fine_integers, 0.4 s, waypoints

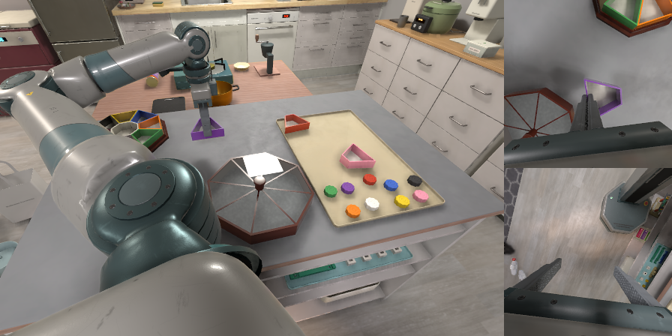R 437 -393 295, 0 0 -100, 0 100 0, 128. L 249 673 111, 0 -1 -100, 24 97 -1, 2. Base. Head 62 44. Camera 91 74 537, 34 63 -70, 88 -47 0
43744,-39343,29458,-2,-31397,-9,12800,24933,67286,11130,3871,31128,-99,250,0,0,0,10832,7696

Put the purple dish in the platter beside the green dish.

43713,-39383,29434,-1,-31386,-11,12800,9493,74950,11244,2140,31311,-19,315,-5,9,2,10823,7694
